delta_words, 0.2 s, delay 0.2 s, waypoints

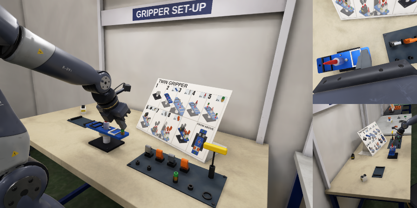R -119 264 633, 27 83 48, 87 0 -50, 0. Base. Camera 373, 1 26 97, 100 -5 0

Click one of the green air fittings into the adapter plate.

R up 6 tipnear 1 tipleft 1 open 20 B500500500
